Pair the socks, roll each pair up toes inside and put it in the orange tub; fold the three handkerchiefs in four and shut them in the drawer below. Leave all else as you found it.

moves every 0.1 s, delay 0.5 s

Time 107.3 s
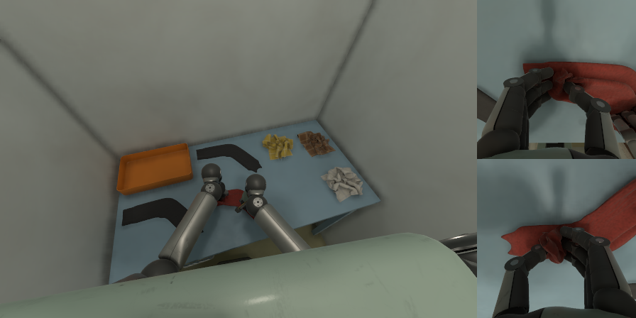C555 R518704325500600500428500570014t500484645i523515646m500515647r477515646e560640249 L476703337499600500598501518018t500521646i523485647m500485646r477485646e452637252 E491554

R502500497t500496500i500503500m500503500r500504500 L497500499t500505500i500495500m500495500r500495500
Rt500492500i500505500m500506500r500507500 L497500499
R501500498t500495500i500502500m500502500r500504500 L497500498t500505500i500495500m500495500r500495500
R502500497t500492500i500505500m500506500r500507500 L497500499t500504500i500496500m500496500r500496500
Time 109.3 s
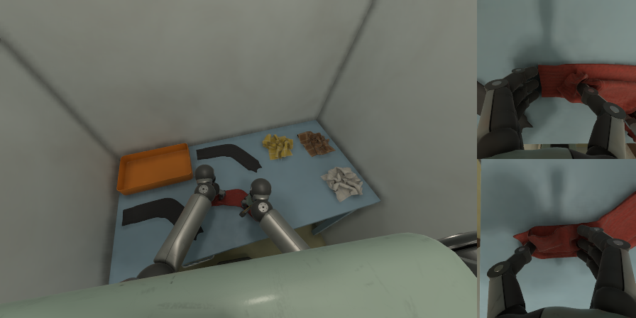C555 R522704321500600500428500570071t500455645i523542646m500544646r477543646e563640245 L470704336499600500599501517064t500544644i523462647m500462646r477462646e450637250 E491554

R502500498t500501501i500499501m500504500r500505500 L498500498i500496500m500496500r500496500
R502500498 L497500498t500506499i500495500m500495500r500495500
R502500498m500501500r500502500
R501500498m500501500r500502500 Li500498500r500498500
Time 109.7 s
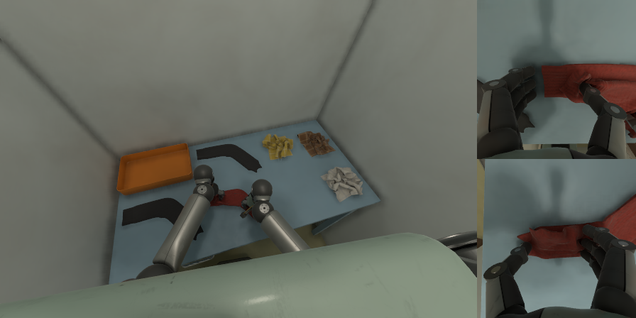C555 R523704321500600500428500570083t500449644i523549646m500550646r477549646e564640244 L469703336499600500599501517073t500548645i523457647m500457646r477457646e450638250 E491554

Rt500505500i500497500m500497500r500497500 L500500499t500501500
Rt500510500i500494500m500493501r500493501
Rt500516500i500492501m500490501r500490501 Lt500499500
Rt500514499i500493500 Lt500498501
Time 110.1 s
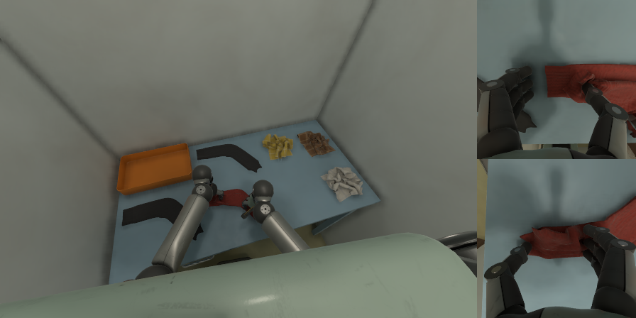C555 R524705320500600500428500570086t500449645i523550646m500553646r477553646e564640243 L468703336499600500599501517081t500552645i523453647m500453646r477453647e449638249 E491554

Rt500508499r500494500
Rt500505499i500493499m500493499r500492499 Lt500497501
Ri500493500m500493500 Lt500497500
Rt500501500r500494500 Lt500496500
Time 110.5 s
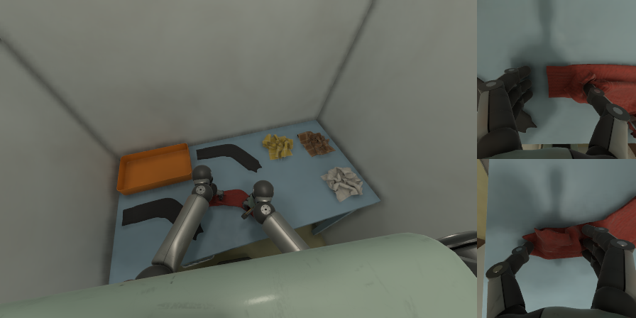C555 R524705320500600500428499570081t500453645i523548646m500552646r477552646e565640242 L468704336499600500599501517085t500555644i523451647m500451646r477451647e449638249 E491554

Ri500496500m500495500r500496500 Lt500496500
Ri500497500
Lt500497500
Rr500498500 Lt500497500
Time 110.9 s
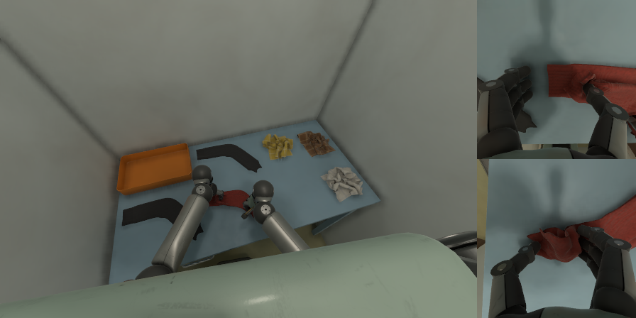C555 R524705320500600501428499570060t500465644i523540646m500543647r477542646e565640242 L468703336499600500599501517084t500553645i523451647m500451646r477451647e449638249 E491554

Lt500497500
hold
Lt500497501
Rt500499501 L500499499
L500497499
Rm500499500 L500494499t500497500i500501500m500502500r500502500
L500490500t500496500i500505500m500505500r500505500
L501486500
L503485500i500505500m500504500r500504500
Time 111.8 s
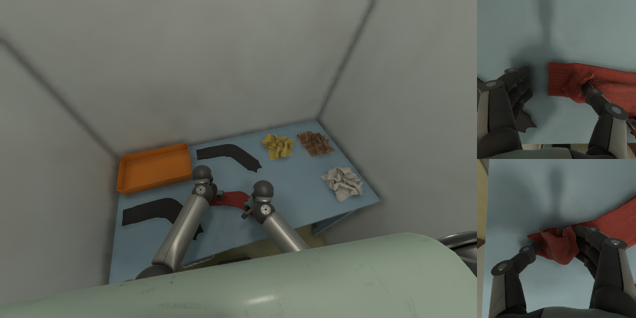C555 R524705320500600500428499570055t500465644i523536646m500538647r477538646e565640242 L468703336499600500599501517081t500550645i523451647m500451646r477451647e449638249 E491554

L506485500t500498500
L508487500500499500500t500502500i500501500m500501500r500501500
L509489501t500497500i500503500m500504500r500503500
L509492501t500501500i500501500m500501500r500501500
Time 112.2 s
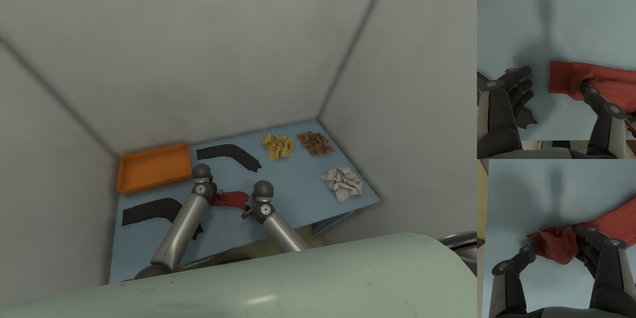C555 R524704320500600500428499570056t500464645i523536646m500538647r477538646e565640242 L468700336499600500599501517076t500547645i523454647m500454646r477454646e448638249 E491554

L508494500t500499500
Lt500499500i500499500
hold
hold
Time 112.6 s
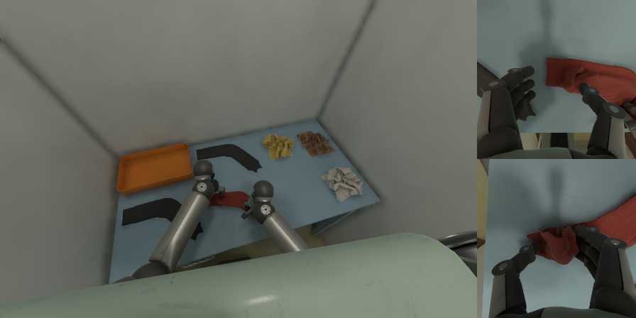C555 R524704320500600500428499570056t500464645i523536646m500538647r477538646e565640242 L470695336499600500598501518072t500546645i523457647m500456646r477457647e447637250 E491554

hold
hold
hold
Le502501496
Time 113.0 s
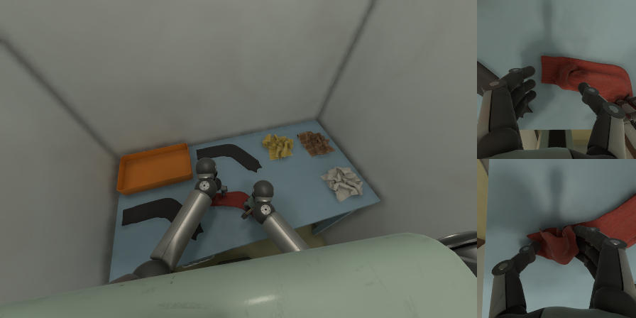C555 R524704320500600500428499570056t500464645i523536646m500538647r477538646e565640242 L473693337499600500598501518070t500545645i523458647m500458646r477458647e447637252 E491554

hold
L500499499e503501496
Le504501497
hold
L501499499t500498500i500502500m500503500r500503500
L504499499t500495500i500506500m500506500r500506500
L507500499501501499500t500491500i500509500m500509500r500509500
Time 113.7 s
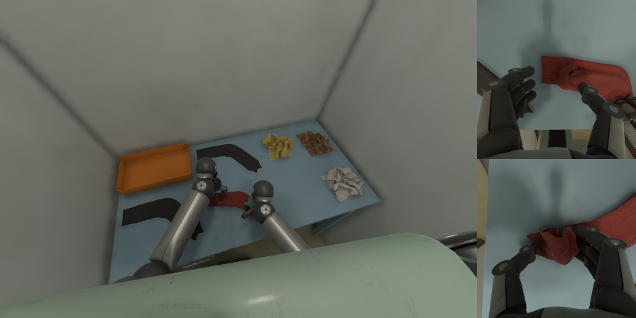C555 R524704320500600500428499570056t500464645i523536646m500538647r477538646e565640242 L473693337499600500598501518070t500545645i523457647m500458646r477458647e447637251 E491554

L511500499t500489500i500511500m500511500r500511500
L514500498500501498500t500488500i500512500m500512500r500512500
L515501498500501498500t500488500i500512500m500512500r500512500
L515502498500501498500t500488500i500512500m500512500r500512500
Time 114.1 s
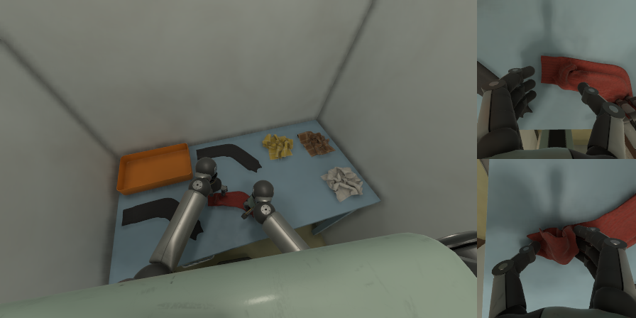C555 R524704320500600500428499570056t500464645i523536646m500538647r477538646e565640242 L473692337499600500598501518069t500545645i523458647m500458646r477458647e448638250 E491554

L514502498500502498500t500487499i500512500m500511500r500511500
R500500499 L512502499501502498500t500494499i500505500m500505500r500505500
L510503499501501498500t500494500i500505500m500505500r500505500
L508504498500501498500t500498500i500501500m500501500r500501500
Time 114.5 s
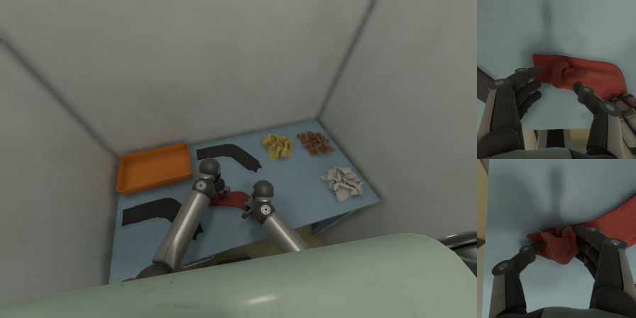C555 R524704320500600500428499570056t500464645i523536646m500538647r477538646e565640242 L478693336501600500599499517048t500535645i523468647m500469647r477469647e450637250 E491554

L506504498500501498500t500491498i500505499m500504499r500504499
L505504499501501498500t500498500i500502500m500501500r500501500
L504504499501501498500t500496499i500502500m500502500r500502500
L502505499500501498500t500501500i500499500m500499500r500499500
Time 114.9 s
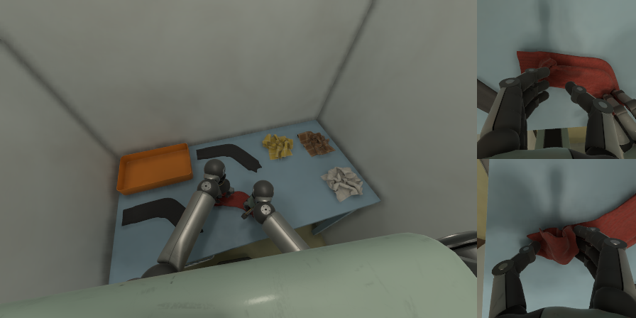C555 R524704320500600500428499570056t500464645i523536646m500538647r477538646e565640242 L484694336504600501599496514024t500523645i523481647m500481647r477481647e453637250 E491554

L500507499m500500501r500499500
L499509499t500500501r500499500
L500509499
L500508499m500500499
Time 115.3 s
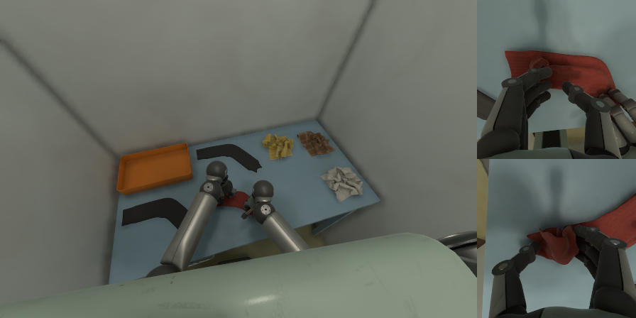C555 R524704320500600500428499570056t500464645i523536646m500538647r477538646e565640242 L487696336507600501599493513016t500517644i523484646m500484646r477484646e455637249 E491554

L500506499m500500499e496500502
L500504499e496500502
hold
hold
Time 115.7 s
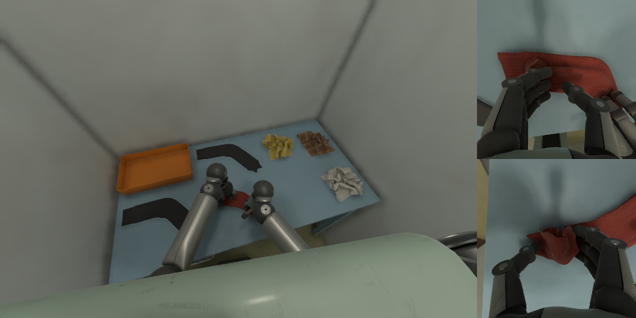C555 R524704320500600500428499570056t500464645i523536646m500538647r477538646e565640242 L487699336508600501599492512017t500518644i523484646m500483647r477483646e457637249 E491554

hold
hold
hold
L499501500
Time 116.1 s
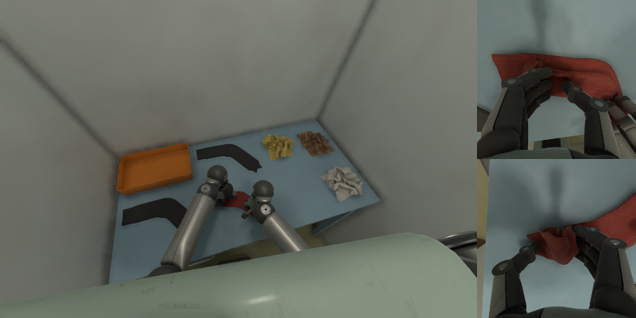C555 R524704320500600500428499570056t500464645i523535646m500538647r477538646e565640242 L487702336508600501599492512016t500517645i523484646m500484646r477483646e456637249 E491554

hold
L497500499i500500501
L493500498
L490500498
L489500499
L489500499m500500501
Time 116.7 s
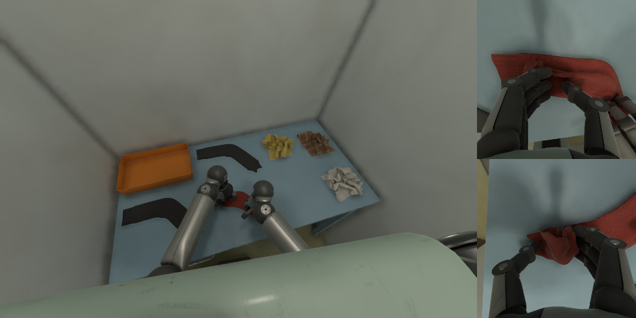C555 R524704320500600500428499570056t500464645i523535646m500538647r477537646e565640242 L487703336508600501599492512016t500517645i523484646m500484646r477483646e456637249 E491554

L489500499i500497501
L489500499i500496501
L489500498
L490500498i500495501m500499500
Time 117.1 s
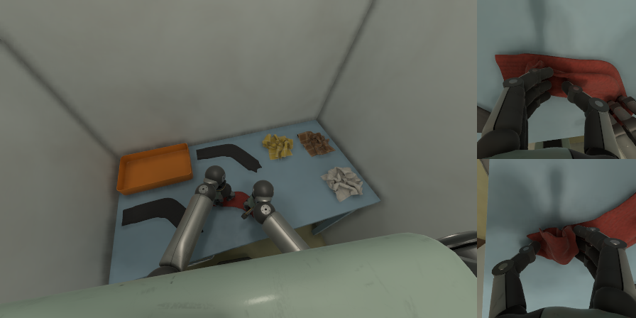C555 R524704320500600500428499570056t500464645i523535646m500538647r477537646e565640242 L485703336508600501599492512016t500517645i523486646m500484646r477483646e455637248 E491554

L489500498i500494502m500498500
L489500499i500493502
L489500499i500494502m500497501
L489500499m500496501
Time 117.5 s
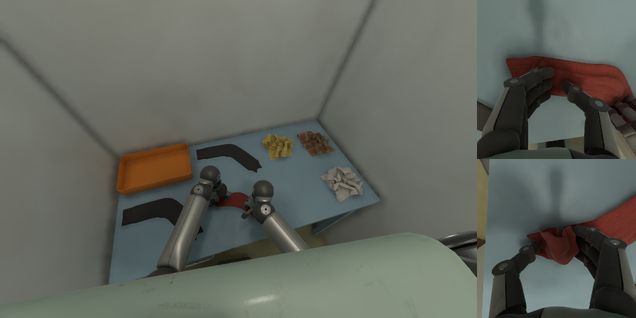C555 R524704320500600500428499570056t500464645i523535646m500538647r477537646e565640242 L480703336508600501599492512015t500517645i523487646m500485647r477484646e454638247 E491554

L489501499i500494502
L489501498m500495502
L488500498
L488500499m500495502
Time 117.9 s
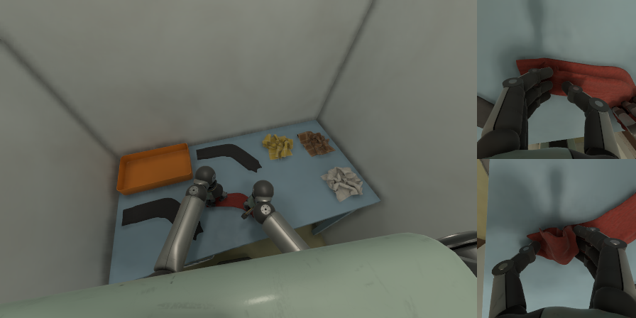C555 R524704320500600500428499570056t500464645i523535646m500538647r477537646e565640242 L476703335508600501599492512013t500517645i523485646m500486646r477484646e453638246 E491554

L489500499
L493499499i500502499m500501499
Li500503499m500502499
L500500499t500500499
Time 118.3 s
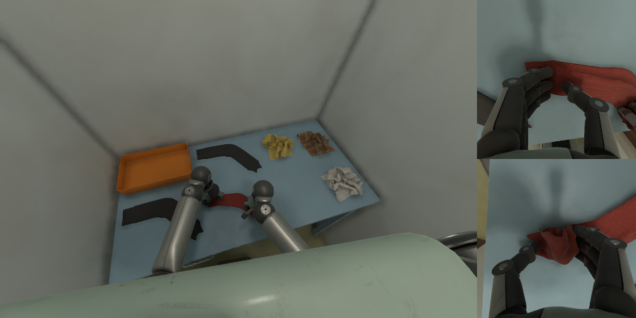C555 R524704320500600500428499570056t500464645i523535646m500538647r477537646e564640243 L472703335508600501599491512014t500517645i523485646m500486646r477483646e453638245 E491554

Li500502499
Lm500501500
hold
L501500500500500504500i500501500
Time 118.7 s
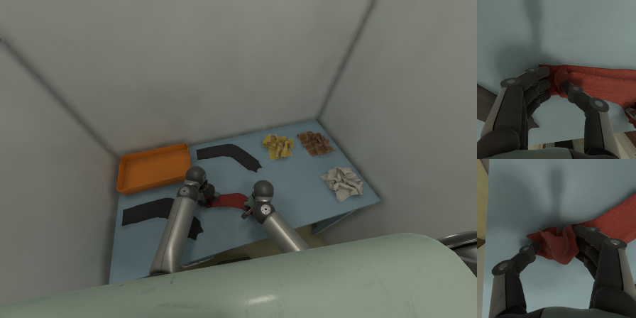C555 R524704320500600500428499570056t500464645i523535646m500538647r477537646e565640242 L467703335508600501599492512018t500518645i523480648m500482647r477483646e452638245 E491554

L502501500500500510500
L501501500499500510500
L499502499
hold
Lt500500501
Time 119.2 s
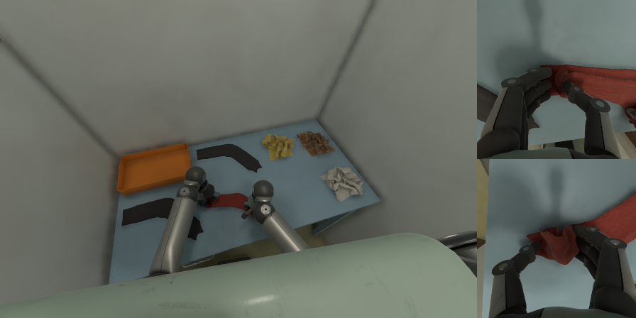C555 R524704320500600500428499570056t500464645i523535646m500538647r477537646e565640242 L467703335508600501599492512017t500518645i523483646m500484647r477483646e452638245 E491554

hold
hold
hold
hold
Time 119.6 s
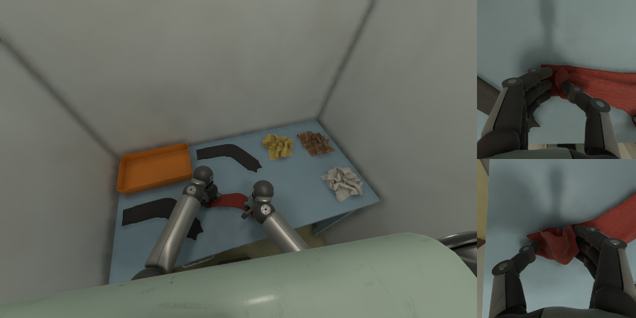C555 R524704320500600500428499570056t500464645i523535646m500538647r477537646e565640243 L468703335497600500599503512016t500518644i523484647m500484647r477483646e446638248 E491554

R499498500497500497500 L500502499
R499497500494500494500t500499500i500501500r500500501
R499497501493500493500t500496500i500503500m500501500r500501500
R499497501493500493500t500495500i500504500r500502500 Lt500500501
R499497500493500493500r500502500
R499497500494500493500
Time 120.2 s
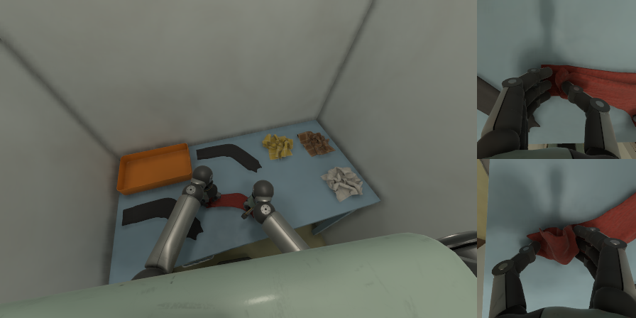C555 R524704320500600500428500570056t500464645i523535646m500538647r477537646e564640243 L467703335498600500599502512016t500518645i523484647m500484647r477483646e446638248 E491554

R499497501494500493500i500502500 L499501498
R499497501493500494500r500501500
L499502499
R500499499499500499500
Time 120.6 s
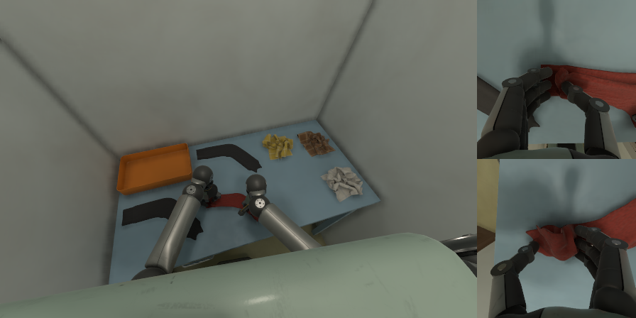C555 R524703320511599490429515569060t500461645i523537646m500539646r477538646e568640254 L468703335498600500599502512016t500517645i523484647m500484647r477483646e446638248 E491554

hold
hold
Rr500500501
Ri500500501
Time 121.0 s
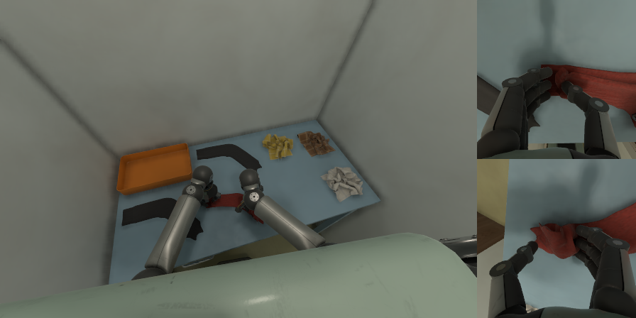C555 R524701320520596481431527567062t500460645i523539646m500540646r477539646e567638263 L468703335498600500599502512016t500518645i523484647m500484647r477483646e446638247 E491554

R499500499 Lt500501500
R499501499i500499500m500499500
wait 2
Rm500499501r500501500
hold
R501500498
